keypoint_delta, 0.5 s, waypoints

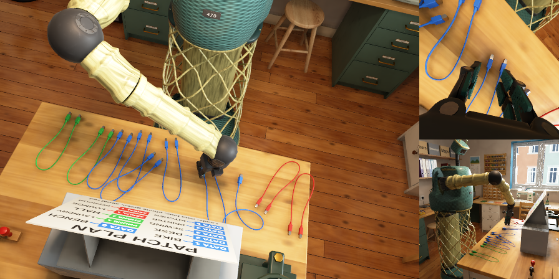R 120 1061 484, -8 98 17, 96 3 27, 44. Base. Camera 1146, 10 86 49, 99 -12 0

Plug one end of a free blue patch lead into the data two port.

R495517498508501508510498500 B500500500
